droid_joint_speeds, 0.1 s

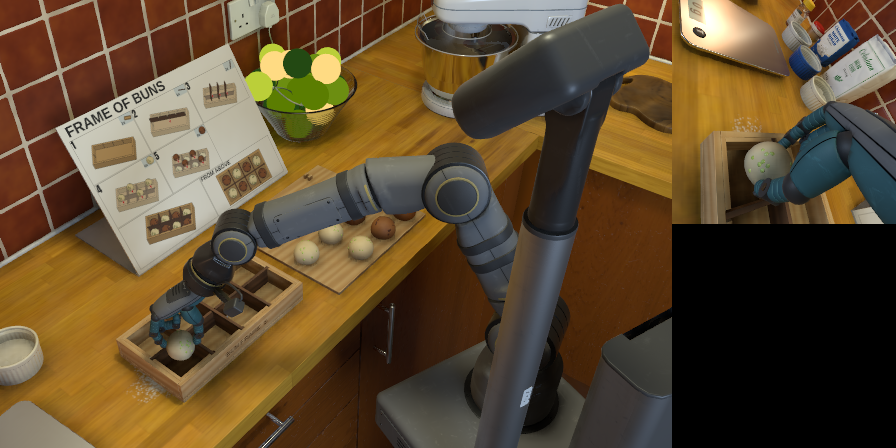R joints -31 24 27 93 -4 30 -11, 349 441 78, 0 0 -100, 40 92 0, 24, tips 12 13 105, 13 62 105, 5 37 57. Torso joints 524. Base. Camera -422 614 927, 67 -39 -63, -51 -86 0

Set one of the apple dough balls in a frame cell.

[-0.01, 0.07, -0.03, 0.17, -0.03, -0.31, 0.00, 0.88, 0.000, 0.000, 0.000, 0.000, 0.000, 0.000, 0.000, 0.000, 0.000, 0.000, 0.000, 0.000, 0.00]
